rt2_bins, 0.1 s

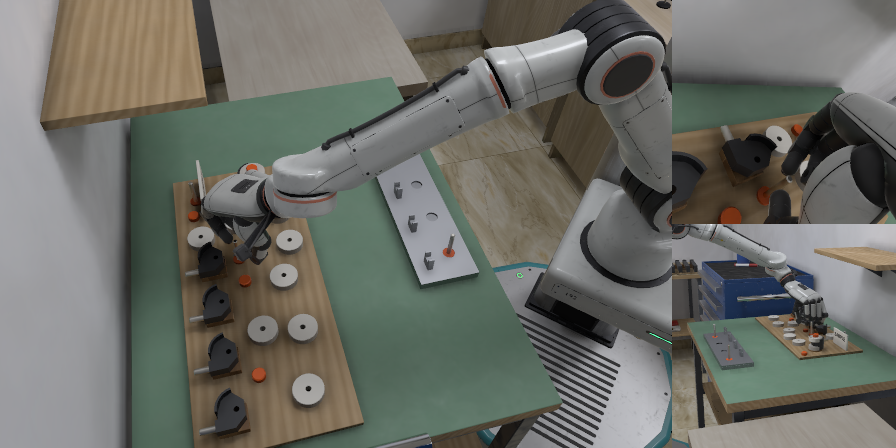R 486 -595 45, -1 -10 -100, -9 -99 10, 8, tips 25 45 155, 25 87 156, 9 61 105, -14 58 93, -31 56 84. Base. Camera 889 -112 827, -53 -36 -77, -55 84 -1

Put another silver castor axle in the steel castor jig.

0 128 128 128 128 128 128 250 127 132 127 128 124 128 128 128 128 128 128 128 128 128 128 128 128 128
